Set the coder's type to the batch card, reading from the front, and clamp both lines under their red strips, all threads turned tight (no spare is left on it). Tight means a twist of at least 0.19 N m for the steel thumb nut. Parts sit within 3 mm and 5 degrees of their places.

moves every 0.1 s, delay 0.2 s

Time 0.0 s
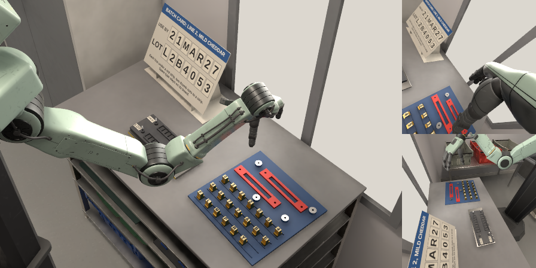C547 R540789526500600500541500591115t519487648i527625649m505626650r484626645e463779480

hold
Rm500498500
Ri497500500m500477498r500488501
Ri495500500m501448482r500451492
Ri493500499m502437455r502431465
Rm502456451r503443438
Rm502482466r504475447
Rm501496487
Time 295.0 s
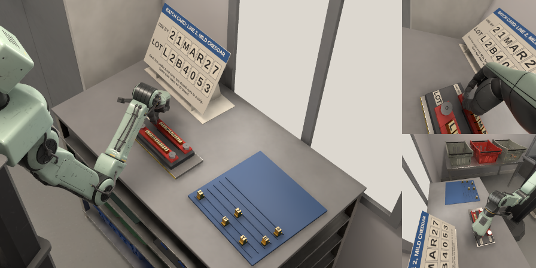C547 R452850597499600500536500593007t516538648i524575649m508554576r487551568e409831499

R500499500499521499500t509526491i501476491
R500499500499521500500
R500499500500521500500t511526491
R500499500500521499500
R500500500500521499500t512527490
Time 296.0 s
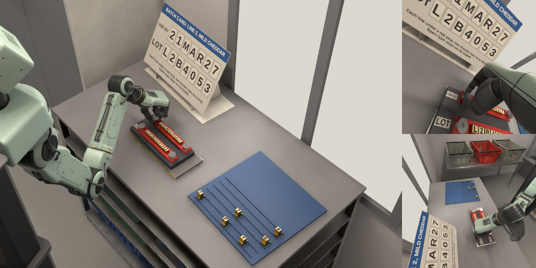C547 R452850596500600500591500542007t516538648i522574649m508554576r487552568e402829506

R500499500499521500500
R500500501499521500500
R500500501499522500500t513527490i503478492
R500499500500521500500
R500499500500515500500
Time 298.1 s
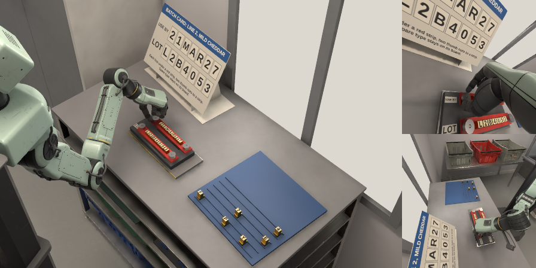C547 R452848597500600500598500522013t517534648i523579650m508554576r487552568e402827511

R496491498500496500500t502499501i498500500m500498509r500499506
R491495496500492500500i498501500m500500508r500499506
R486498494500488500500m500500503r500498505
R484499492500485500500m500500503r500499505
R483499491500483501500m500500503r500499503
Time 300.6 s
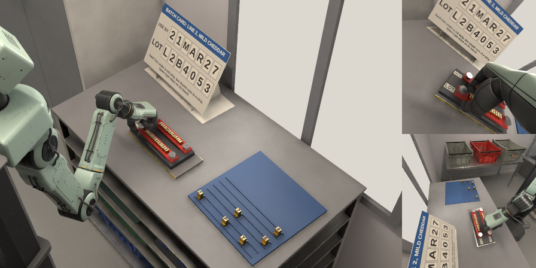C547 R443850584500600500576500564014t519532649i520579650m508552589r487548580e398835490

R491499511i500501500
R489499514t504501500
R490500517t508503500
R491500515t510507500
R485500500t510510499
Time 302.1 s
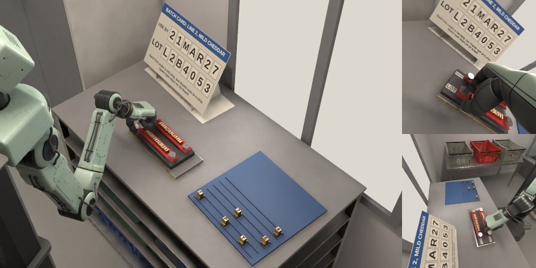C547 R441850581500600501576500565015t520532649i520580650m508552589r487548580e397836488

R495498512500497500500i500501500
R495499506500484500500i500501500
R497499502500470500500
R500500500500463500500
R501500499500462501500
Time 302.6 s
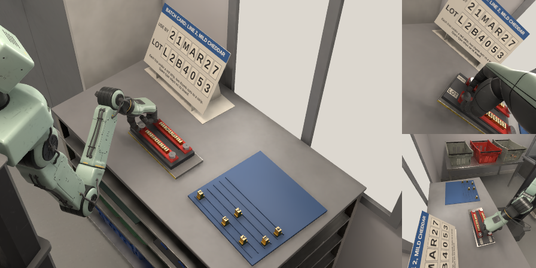C547 R439850586500600499564500576015t520532649i520580650m508552589r487548580e399835490

R501500499501462501500
R500499500501464500500
R501499500501478500500
R501500500500493501500
R500500500500499501500
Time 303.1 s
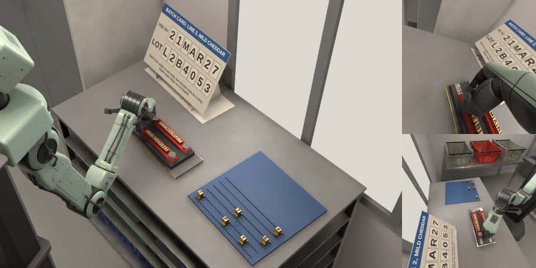C547 R439849586501600500502500600015t520532649i520580650m508552589r487548580e405834491

hold
Rt500501500
Rt499504500i500496500
hold
Rt499504500i500496500
Rt501500500i500501500
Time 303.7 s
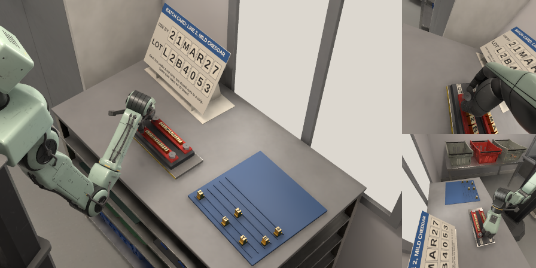C547 R439850586500600500500500600012t519534649i520578650m508552589r487548580e406834492

Rt501510497i501491497m500500499r500500498
Rt502520494i503480494m500500496r500500496
Rt503527491i505474491
Rm500500496r500500496
Rt503527491i504475491m500500496r500500497
Rm500500496r500500497
Rt502520494i501481494m500500496r500501497
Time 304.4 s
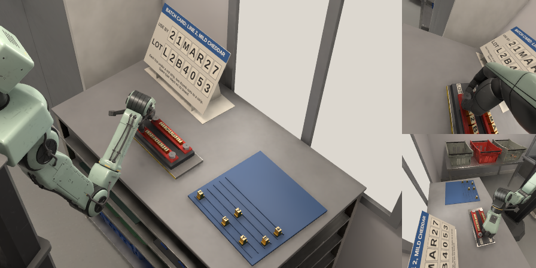C547 R439850586500600500500500600008t520537648i523575650m508552584r487548575e406834491

R500500500500501500500t501512497i500489497m500500496r500501497
R500500500500509500500t501511497m500500496r500501497
R500500500500517500500m500500497r500501497
R500500500500521500500t502512497m500501498
R500500500500521500500t503513496r500501498
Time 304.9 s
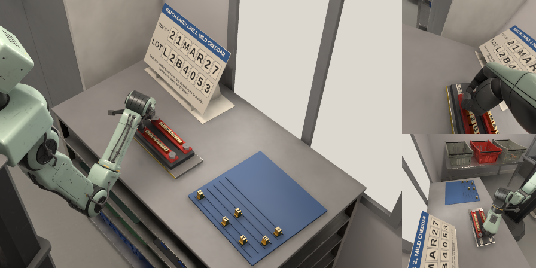C547 R439850586500600500509500600009t519536649i521576650m508552578r487550570e404835490

R500500500500521500500t504515496i502487496m500501499r499502499
R500500500500521499500i502487496
R500500500499521499500t506515496i502486496r500501500
R500500500499521500500t507517495i502485495
R500500500500521500500t508518495
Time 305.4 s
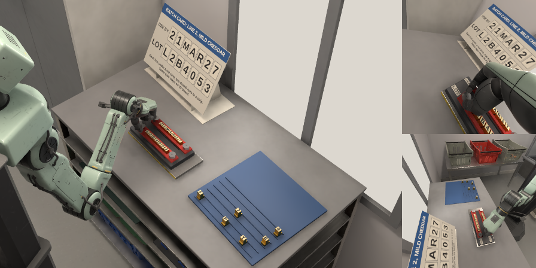C547 R439850586500600500551500586008t516537648i521575649m508554576r486552567e400835489

R500500499500521500500t508521494i502482494
R500500499500522500500t509523492i503480493
R499500500499522499500t509526491i503477492
R499500500499521499500t510528490i504476491
R500500500500521500500
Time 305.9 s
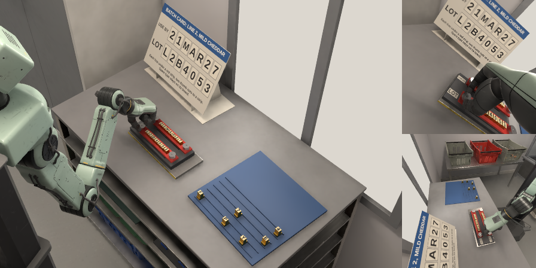C547 R439850586500600501579500562007t516538648i521574649m508554576r486552567e397835493

R500500500500521500500
R500500500499521500500
R500500500499521500500
R500500500499520500500t513527490
R500499499500513500500
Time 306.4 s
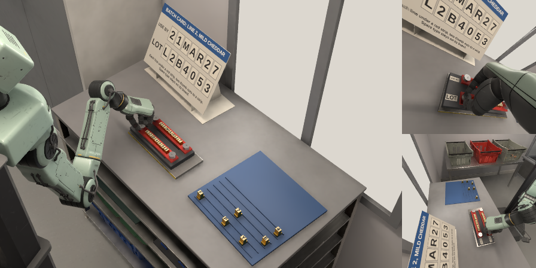C547 R439850586500600500598500522007t514538648i521574649m508554576r486552567e396832500

hold
hold
hold
R500500500t515527490
hold
hold
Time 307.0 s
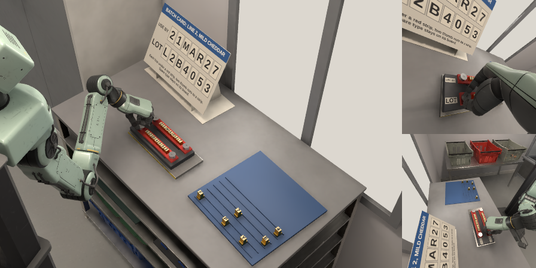C547 R439850586500600500599500512007t515538648i521574649m508554576r486552567e396831503

R500499500500494500500t508514496i502488496
R500499500500488500500t499500500i500499500
R500499500500486500500t499500500i500501500
R500499500500487500500t499500500
R500499500500489500500t500500499i500500499
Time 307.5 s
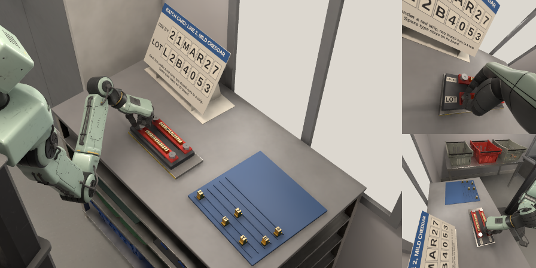C547 R439849586500600500597500524009t515536648i521575650m508554576r486552567e396833499

R500498500500490500500t500500499i500500499
R500498500500493500500t499498500i499503500
R500498500500495500500t499498500
R500494499
R500490499t502498500m500499506r500498505
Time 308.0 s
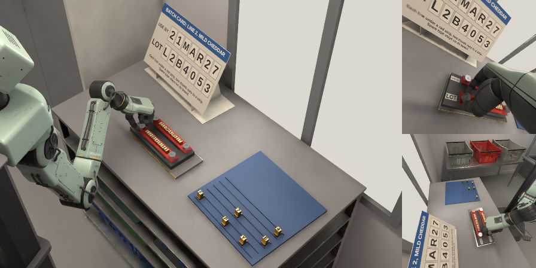C547 R439849586500600500591500541013t515534648i521578649m508554576r486552567e397834497

R503490497500498501500t504499500m500499507r500499506
R506492493500495500500t504499501m500500506r500499506
R512495486500490500500m500500503r500499506
R517497480500486500500i500501500m500500503r500498505
R521498476500484500500t501500500r500498504
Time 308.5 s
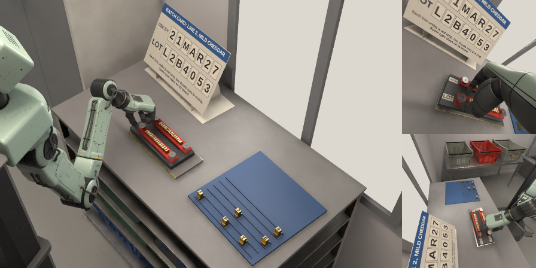C547 R442844583500600500586500550015t518532649i520580650m508553583r487550575e398834495

R523499474500482500500m499500503
R523500473500482500500m499500503
R523500473500482500500r500500501
R523500473500482500500m500500503
R523500474500482500500
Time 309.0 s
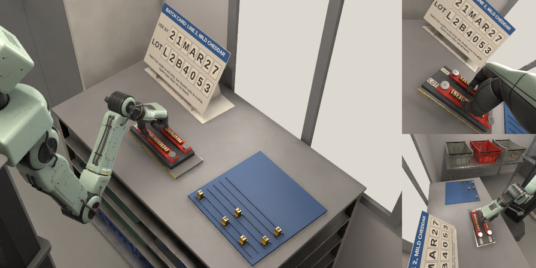C547 R453844570500600500568500574016t519532649i520581650m508552587r487548579e401837483

R522501474500482500500
R522502475500483500500
R519503478499485500500
R515504483499488500500
R511507489500492500500
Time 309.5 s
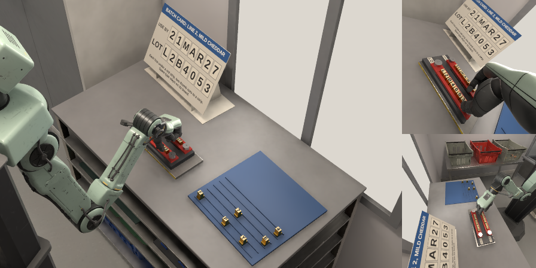C547 R466844555500600500536500593016t519532649i520581650m508552589r487548580e406837479

R506510493500496500500
R502510496499498500500
R501509499
R500506500
hold
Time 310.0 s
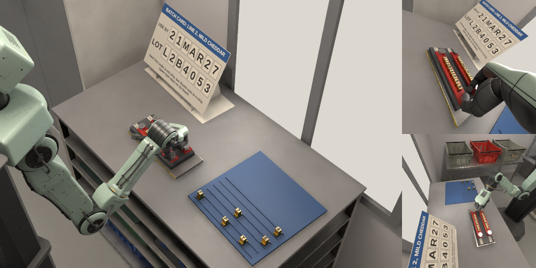C547 R469849551500600500528500596016t519532649i520581650m508552589r487548580e407837477

hold
hold
Rt500504500i500498500
Rt500505500i500497500
Rt500505500i500497500
Rt500504500i500496500
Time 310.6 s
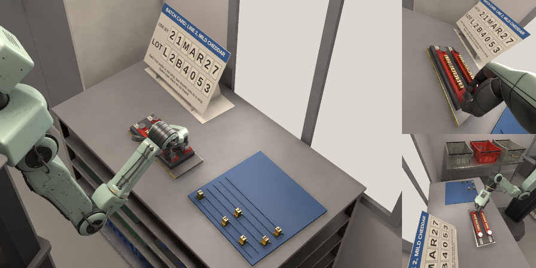C547 R469850551500600500528500596013t519534649i521580650m508552589r487548580e407837477

Rt500499500
Rt501509497i501492498m500500499r500500499
Rt502520493i503482494m500500496r500500496
Rt503528490i504475491
Rm500500496r500500496
Ri504475491m500500496r500500497
Rm500500496r500500497
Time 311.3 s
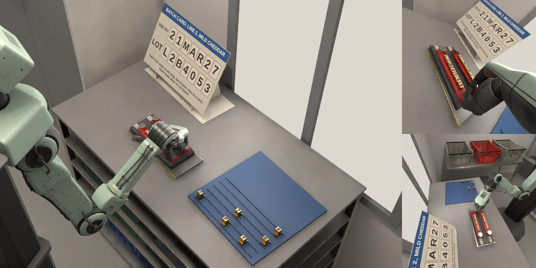C547 R469850551500600500528500596007t520538648i521576649m508552586r487548576e407837477

Rm500500496r500501497
R500500501500504500500
R500500501500512500500m500500496r500501497
R499499501500517500500
R500499501500519500500i504476491m500501497r500501497
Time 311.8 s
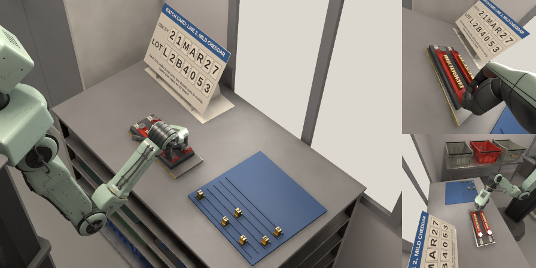C547 R469850551500600500533500594007t519538648i521576649m508552580r487549571e405837476

R501500500500519500500
R501500500500519499500
R501499500500519499500t508527491i504478492m500501499r500502499
R500499500500519500500
R500500500500519500500
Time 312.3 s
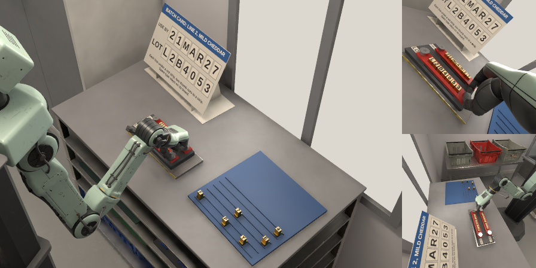C547 R469850551500600500567500574007t515538648i521574649m508554576r486551568e400838475

R500500500500519500500
R500499500500519500500t513526491
R501499500500519500500
R500499500499519500500t516526491
R500499500499519499500
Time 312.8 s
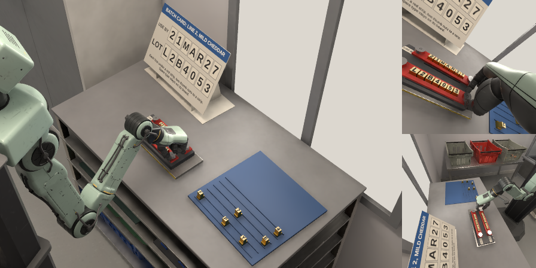C547 R469850551500600501587500549006t511539647i523574649m508554576r486552567e399838476

R500499500500519500500t517526491
R500499500500520500500
R500499500499515500500t519527491
R500499500499507500500
hold
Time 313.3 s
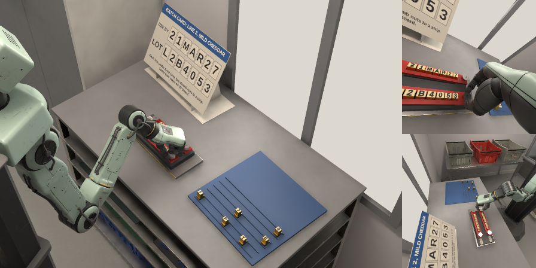C547 R469850551500600501599500516006t511539647i523574649m508554575r486552567e400837481

Rt520527490
Rt521527490
hold
hold
R500499500500495500500t510514496i500489496
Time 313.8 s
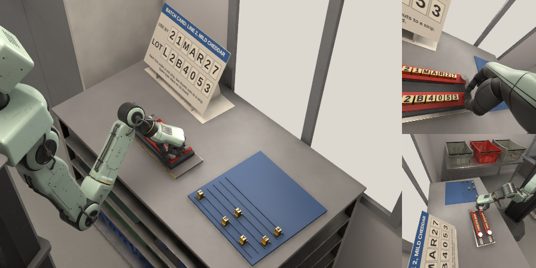C547 R469850551500600500599500513006t513538648i523574649m508554575r486552567e400837481

R500499500500488500500t499500500i500499500
R500499500500486500500i500501500
R500499500500487500500t499500500
R500499499500489500500i500501500
R500499499501491500500t500500499
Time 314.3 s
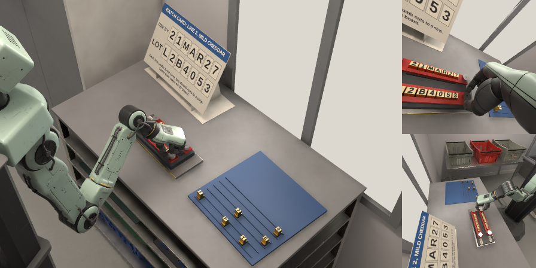C547 R469849551500600500595500530010t513536648i523576650m508554576r486552567e399838478

R500498500501493500500t500498499i500503500
R500497500500495500500
R500494500i500501500
R500490500500499500500t503497501i499501500m500499506r500498505
R501488501500498500500t504498501i498501500m500499507r500499506
